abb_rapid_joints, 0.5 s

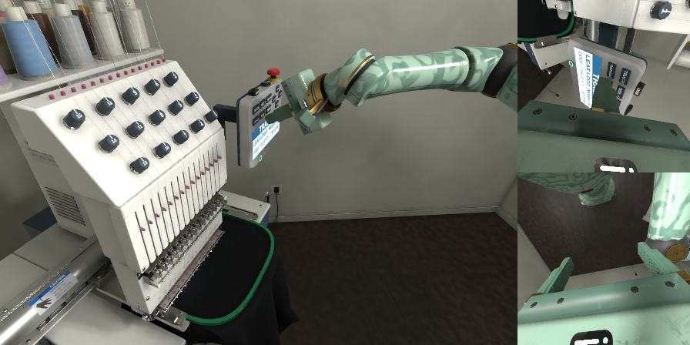R joints 143 2 -88 76 -87 130 -146, 281 47 1541, 0 0 -100, 0 100 0, 110. L joints 98 -15 89 118 114 71 1, 415 605 1336, 55 62 -56, 38 41 83, 0. Torso joints 534. Camera -179 690 1591, 83 -8 -55, -9 -100 2
T_ROB_R: MoveAbsJ [142.7,1.9,-88.4,76.0,-86.6,130.1,-145.8], vmax, fine, tool0;
T_ROB_R: g_MoveTo 110.0;
T_ROB_L: MoveAbsJ [98.2,-15.3,89.3,117.7,113.9,71.0,1.2], vmax, fine, tool0;
T_ROB_L: g_MoveTo 0.0;
Set_torso [533.9];

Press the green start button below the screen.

T_ROB_R: MoveAbsJ [142.4,2.2,-88.2,76.5,-86.5,129.7,-145.2], vmax, fine, tool0;
T_ROB_L: MoveAbsJ [85.7,-17.4,94.9,116.1,130.4,65.8,3.0], vmax, fine, tool0;
T_ROB_L: g_MoveTo 0.2;
Set_torso [535.8];
